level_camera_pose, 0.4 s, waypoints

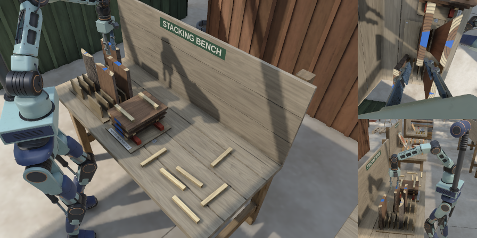R -387 828 1453, 1 100 1, -38 1 -92, 44. Base. Camera 1144, 1 69 72, 100 -1 0
R403707613501600501462501408044 B500500500

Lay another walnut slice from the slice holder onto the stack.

R403707613501600500462501408044 B427566371
